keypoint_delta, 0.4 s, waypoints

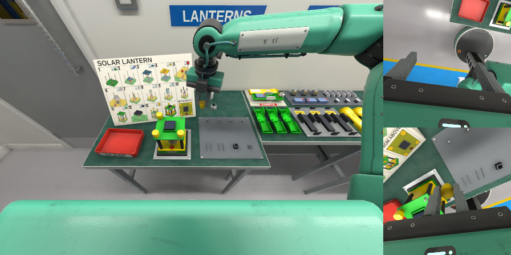R 42 324 372, -1 100 0, 94 1 -33, 23. L -465 -52 179, 0 100 0, 100 0 0, 110. Base. Head 0 52. Camera 513, 0 79 62, 100 0 0

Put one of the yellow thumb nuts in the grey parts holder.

R565535519534501505469500496 L500500500500500500500500500 B500500500
